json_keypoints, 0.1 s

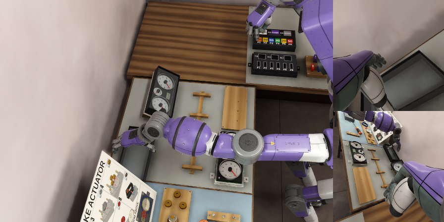R 402 -241 1022, 0 1 -100, 68 73 1, 0, tips 21 45 81, 17 48 125, 6 43 74, -10 40 66. L 797 202 825, 0 0 -100, -100 -3 0, 96, tips 15 23 117, 21 -116 118, 4 -117 119, -12 -118 115. Camera 472 863 1996, 17 -58 -80, -98 -20 -6
{"right": {"points": [402.0, -241.9, 1142.0, 395.2, -248.3, 1021.9, 408.7, -233.6, 1022.1], "thumb": [21.1, 44.5, 80.7], "index": [17.3, 48.0, 124.6], "middle": [5.8, 43.4, 73.9], "ring": [-9.9, 40.2, 66.0]}, "left": {"points": [796.9, 201.8, 944.5, 738.7, 200.5, 824.6, 854.7, 203.7, 824.4], "thumb": [14.9, 22.8, 117.0], "index": [21.5, -116.4, 118.0], "middle": [4.1, -116.6, 119.5], "ring": [-12.3, -117.8, 114.9]}}

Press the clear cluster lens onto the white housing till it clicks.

{"right": {"points": [401.9, -241.1, 1142.0, 395.0, -247.9, 1022.0, 408.5, -233.2, 1022.1], "thumb": [21.7, 45.2, 80.8], "index": [17.2, 48.4, 124.7], "ring": [-9.9, 40.2, 65.9]}, "left": {"points": [796.7, 201.6, 943.8, 738.5, 200.4, 823.9, 854.4, 203.5, 823.7], "thumb": [14.9, 22.9, 116.8], "index": [21.5, -116.6, 117.9], "middle": [4.1, -116.7, 119.3], "ring": [-12.3, -118.1, 115.2]}}
